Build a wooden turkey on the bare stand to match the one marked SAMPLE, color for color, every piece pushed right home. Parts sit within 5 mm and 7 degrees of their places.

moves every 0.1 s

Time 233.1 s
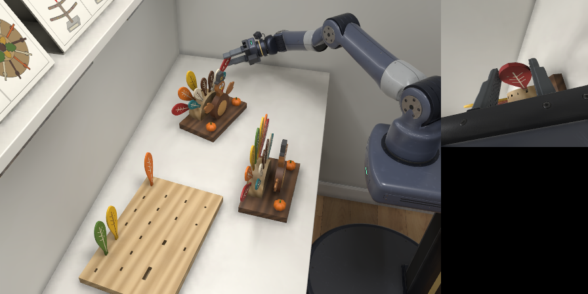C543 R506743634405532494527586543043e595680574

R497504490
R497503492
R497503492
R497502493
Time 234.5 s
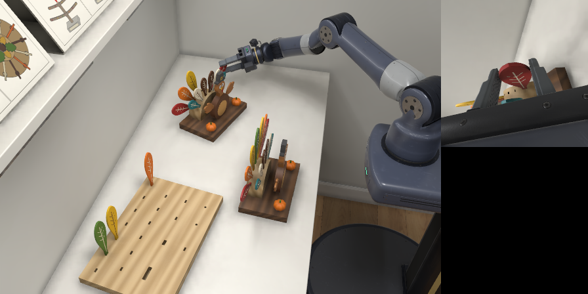C543 R502747628405532494527586543043e592678572

R500500497500500500500
hold
hold
R500500498500500500510
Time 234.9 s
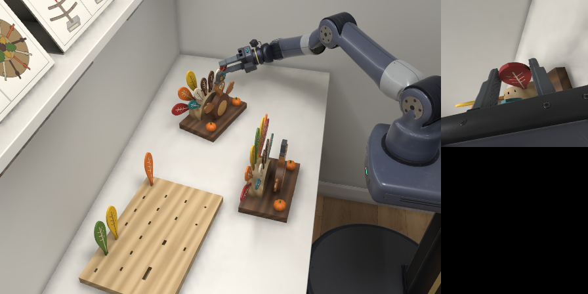C543 R502747628405532495527587542043e592678572

R500500498500500500504
R500499498
R501497501
R505494506
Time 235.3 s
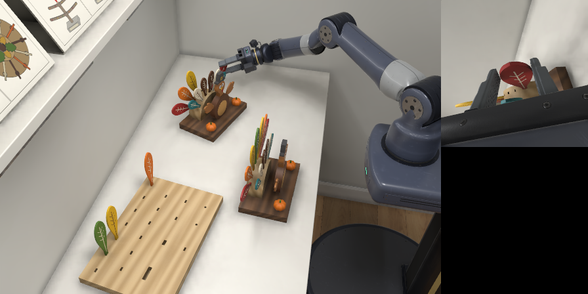C543 R502747628405532495527587542047e592678572

R509491511
R512486517
R514482521
R515475522503499498500
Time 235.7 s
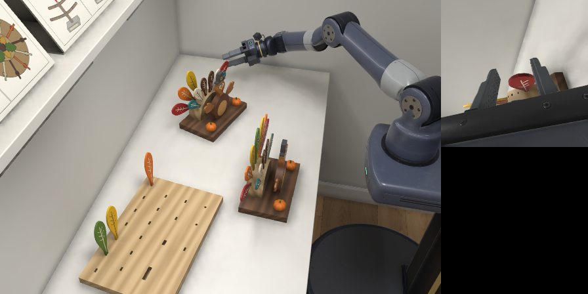C543 R507742635405532495527587542047e595678574

R512467520507498497500
R504460515511498495500
R495457510513498493500
R487457504515497493500
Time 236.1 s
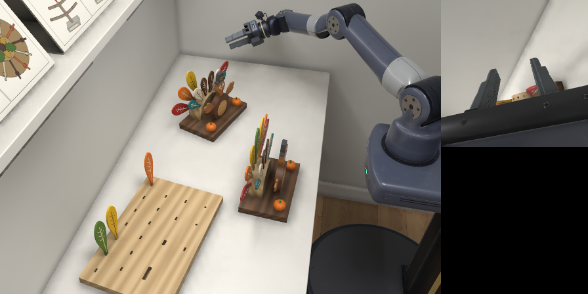C543 R509729642408538497531579553047e597670574

R482462499515497493500
R476465495515497492500
R472467492515497493500
R473473490512498494500
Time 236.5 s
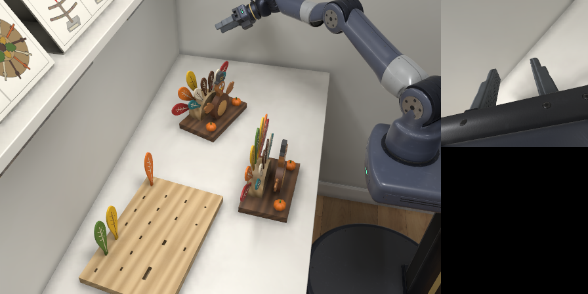C543 R498711641413550503536559572047e592663569

R477479490509499496500
R484486493506499498500
R489491495503499499500
R495496496501500499500
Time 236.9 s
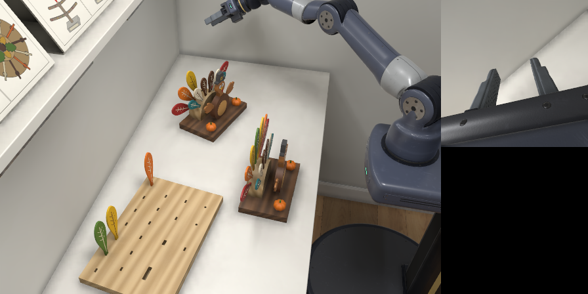C543 R490705638416553506537550578047e588662566

hold
hold
hold
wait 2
R501499498
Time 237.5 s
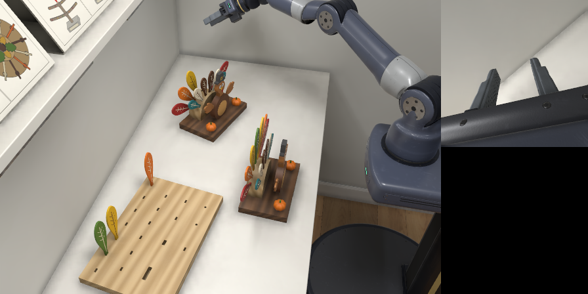C543 R490705638416554507538550578047e588662565

hold
hold
hold
B500502500
B500507500
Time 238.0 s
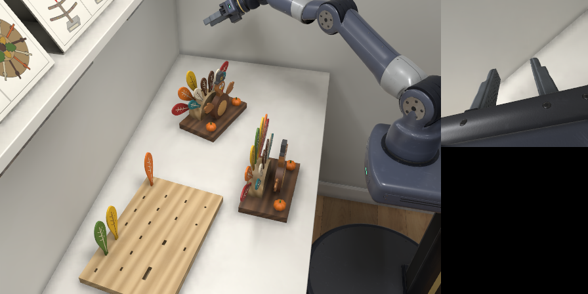C543 R490705637416554507538550578047e588662565

B500515500
B500524500
B500532500
B500539500
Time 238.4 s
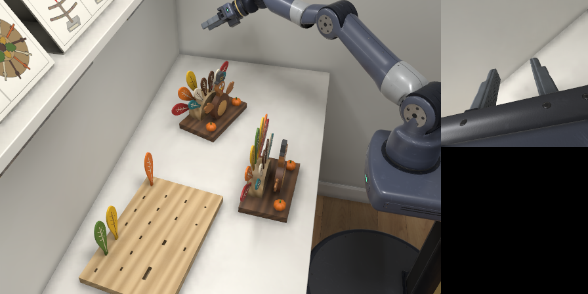C543 R488705630416554506538550578047e585661555

B501546501
B501552501
B500557500
B500561500
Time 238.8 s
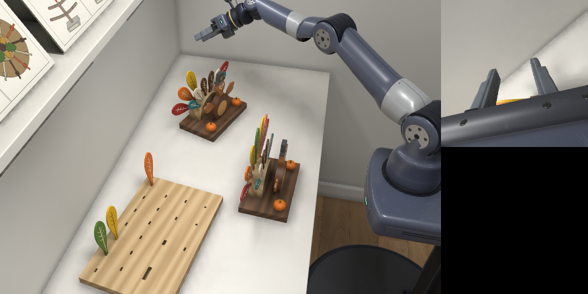C543 R482705606416554506538550578047e580661534

B501565500
B501569501
B500571501
B500571501
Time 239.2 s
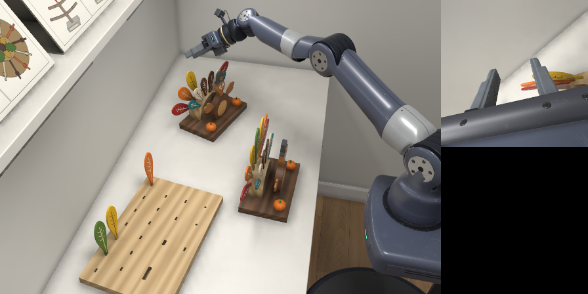C543 R476705581416554506538550578047e573662506

B501572500
B501571500
B500568500
B500564501
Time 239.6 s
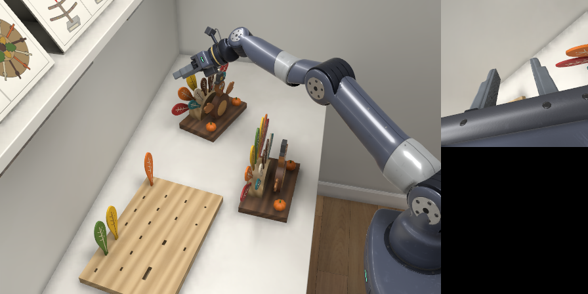C543 R468705551416554506538550578047e566662476

B501560501
B501557500
B500550500
B500545500
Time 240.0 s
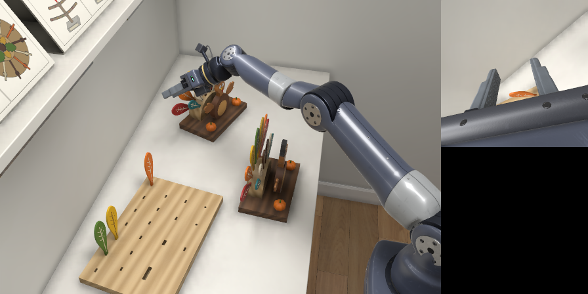C543 R462705524416554506538550578047e560662452

B500537500
B500529500
B500522501
B500514500
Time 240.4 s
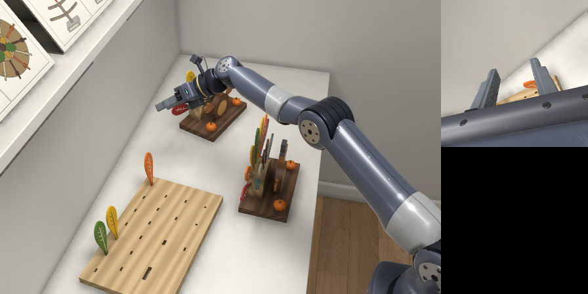C543 R459705510416554506538550578047e557662439

hold
hold
hold
hold
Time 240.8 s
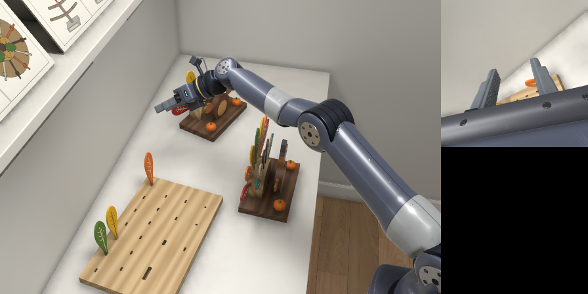C543 R458705510416554506538550578047e557662437

hold
R497505496503500499500
R493512492505499498500
R488519488509498496500
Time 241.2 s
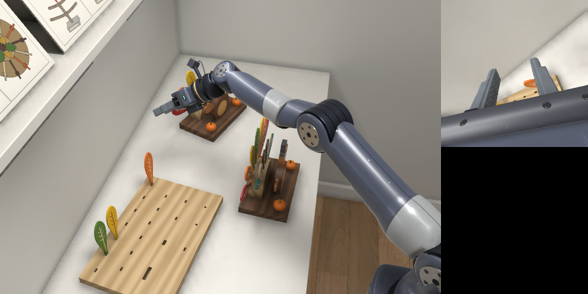C543 R457708508417555508538547580047e555661436

R486524487513498494500
R485524487515498493500
R486524487515498492500
R487524487515497492500
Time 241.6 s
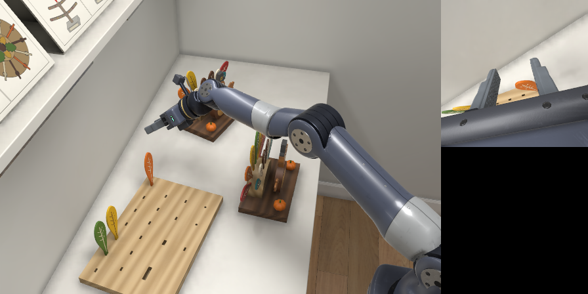C543 R450718503422561516539525589047e550661432

R487524488515497493500
R488523488513498494500
R489521489510499495500
R493515493507499497500
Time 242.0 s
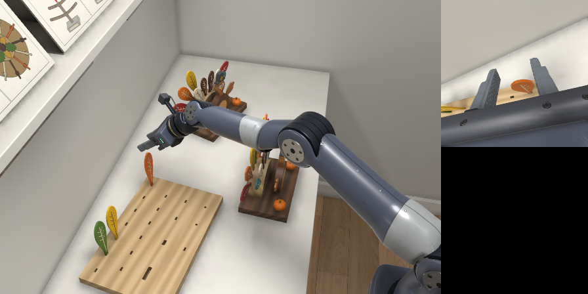C543 R445728499427564525537506593047e544663427

R496510495505499498500
R499504498
hold
hold
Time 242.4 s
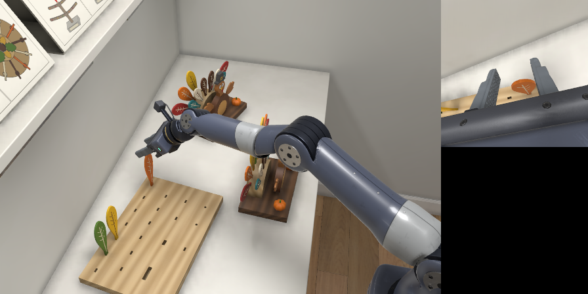C543 R443732497429564528536500593047e543665426

R501499499
R501500499
R503507499
R505514500
R505519500
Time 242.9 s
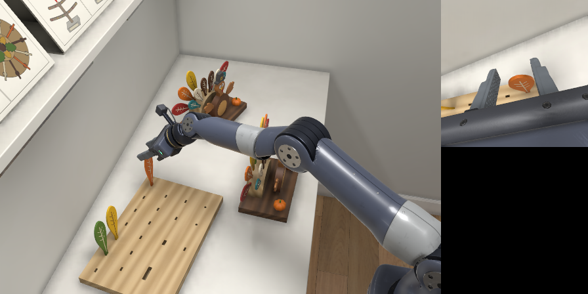C543 R444736497429564528536500593047e543666427

R504519500
R503517499
R501512500
R501509499
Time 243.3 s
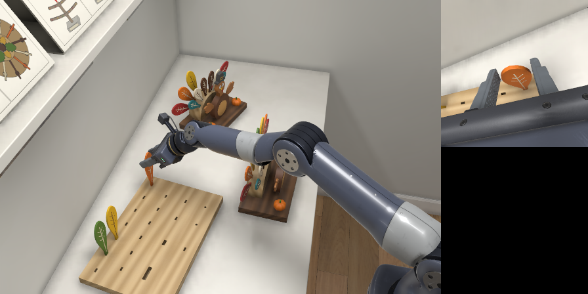C543 R445743497429564528536500593047e543670428

R501506499
R501503499
hold
hold
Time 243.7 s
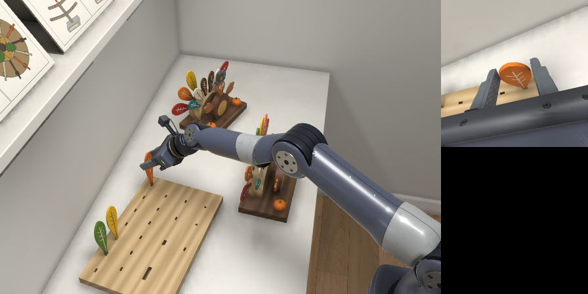C543 R445745497429564528536500593047e542671428

R501499500500501500485
hold
hold
hold
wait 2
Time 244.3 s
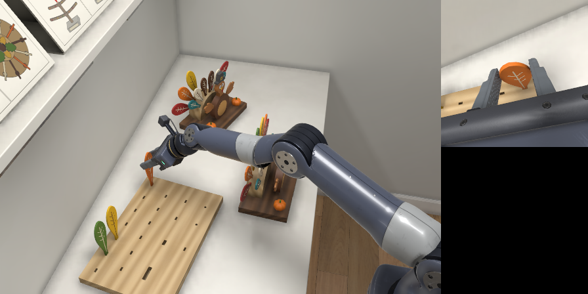C543 R445745497429564528537500593043e542671428

R501489498500499501500
R502478498501499501500
R502469499
R502467499499500501500
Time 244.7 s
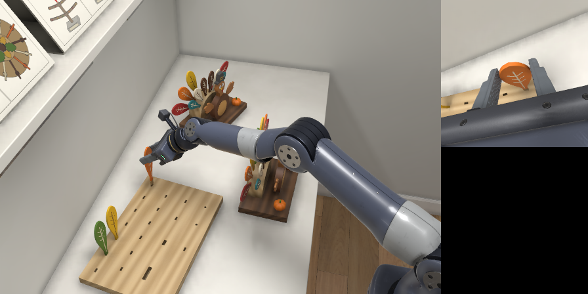C543 R445737497428564528536499593043e543665427

R501461498496501502500
R500454498493502503500
R499450498490502505500
R499450498488503506500
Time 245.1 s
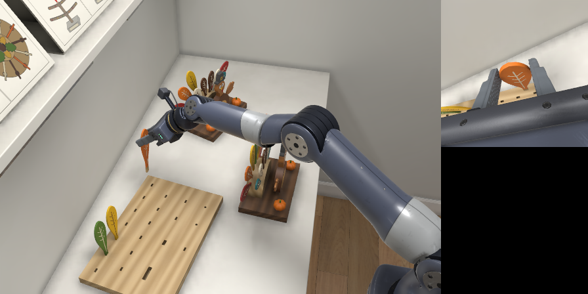C543 R445719496426562524538510592043e546656426

R497450498487503506500
R496450496488503506500
R495458496490503505500
R495465497493502504500
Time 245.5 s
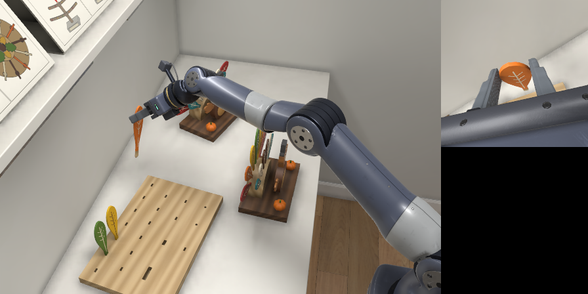C543 R443700496422560518541527587043e548653426

R496477498496501502500
R498486498498501501500
R499492498499500501500
hold
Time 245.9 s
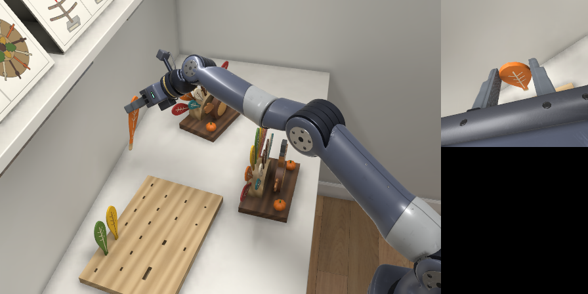C543 R441691495420558516541534585043e548653426

hold
hold
hold
B500496500
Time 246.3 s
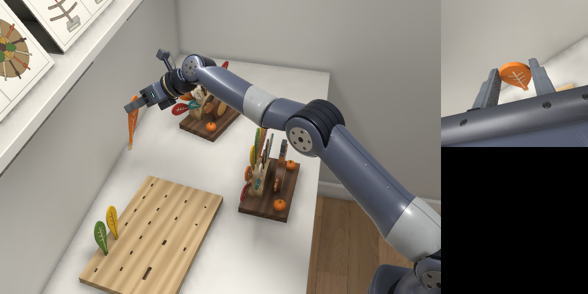C543 R441691495420558515541534585043e548654426

B500488500
B500478500
B500469500
B500461500
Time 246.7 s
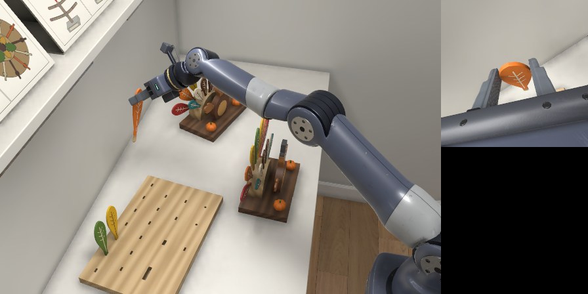C543 R444691505420558515541534585043e550654434

B499454500
B499448500
B500442500
B500438500
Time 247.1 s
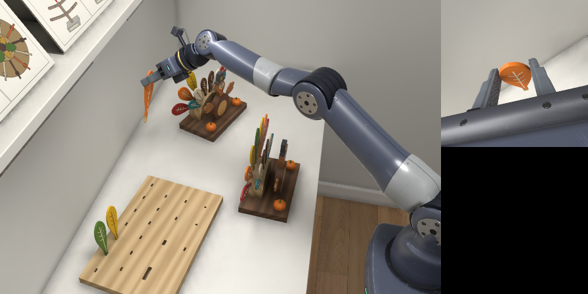C543 R448691525420558515541534585043e555654456

B499433501
B499430501
B500430500
B500430500
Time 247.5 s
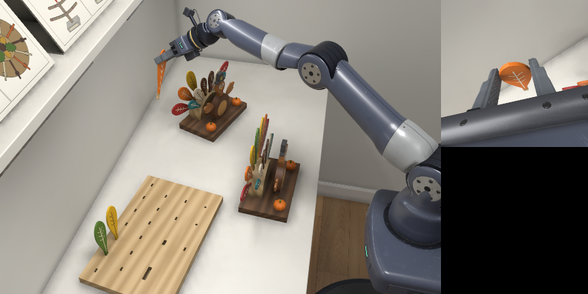C543 R456691557420558515541534585043e562654484

B499431500
B499434500
B500437500
B500443500
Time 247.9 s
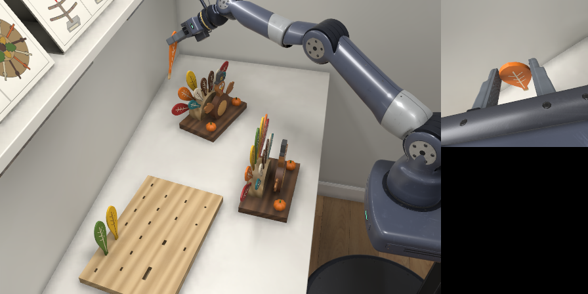C543 R462691585420558515541534585043e569654513

B499448500
B499455500
B500461500
B500470500
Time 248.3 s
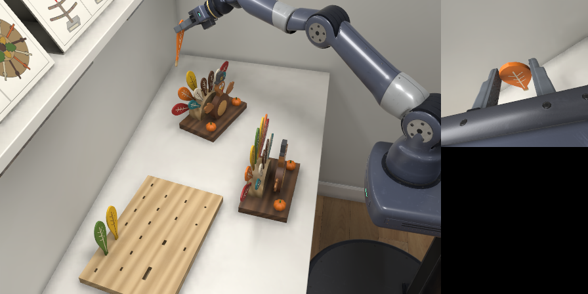C543 R467691603420558515541534585043e573654532

B500479500
B500488500
hold
hold
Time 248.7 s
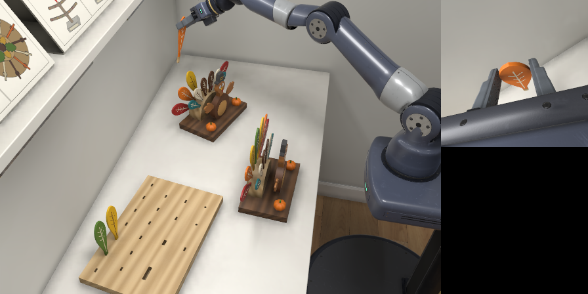C543 R468691607420558515541534585043e575653538

hold
hold
R506504503499500501500
R512510506498501501500
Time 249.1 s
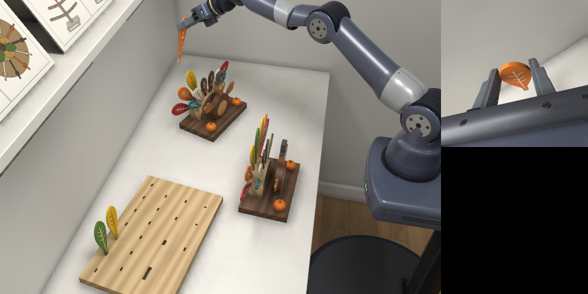C543 R468692607420558515541535585043e575653538

R519518511496502502500
R525525514494502503500
R529530517492502504500
R531531518491503504500
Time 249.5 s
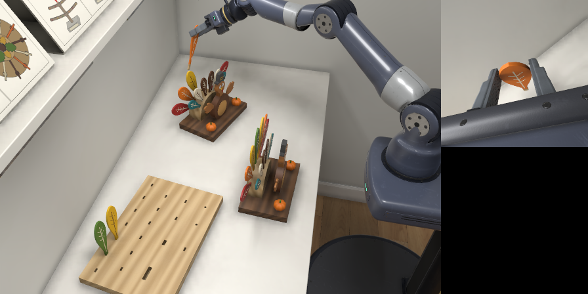C543 R478703613418556513542543580043e580652542

R531532518490503505500
R530531517491503505500
R529530517491503504500
R528530516492503504500
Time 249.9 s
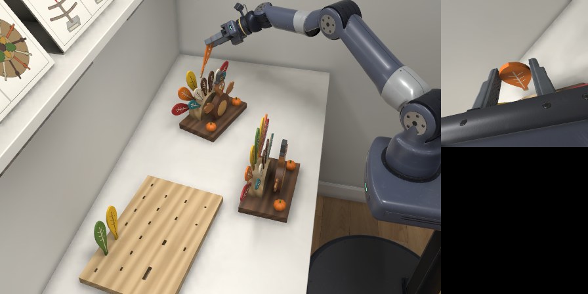C543 R493718622414551509542558570043e586657549

R524527513493502504500
R519522509495501503500
R513516506497501501500
R508509503
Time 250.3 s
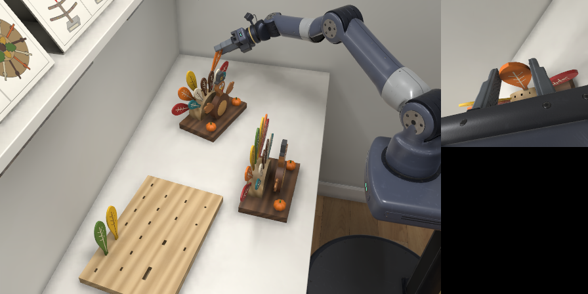C543 R500727625413548507541564565043e589664554

R504504500
hold
hold
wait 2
R501501496
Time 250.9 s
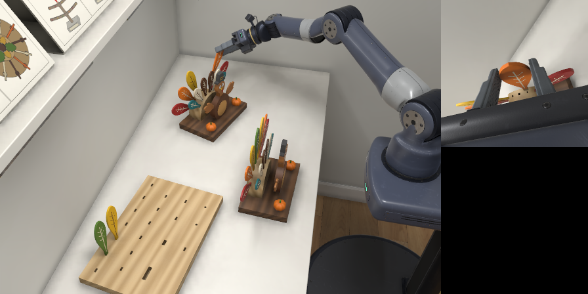C543 R500728626413549507541564565043e590664555

R501504493
R499505492
R498506493
R497506494
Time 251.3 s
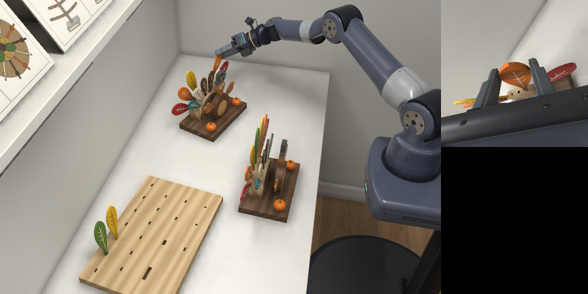C543 R500731623413549507541564565043e589663554

R498505495
R499502496
R500500498
hold
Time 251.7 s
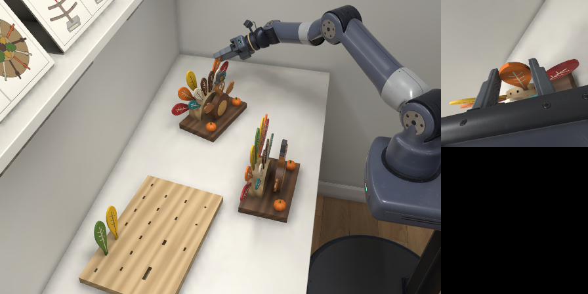C543 R499732622413549507541564565043e588663554

R501499499
R501500499
R499502497
R498506494
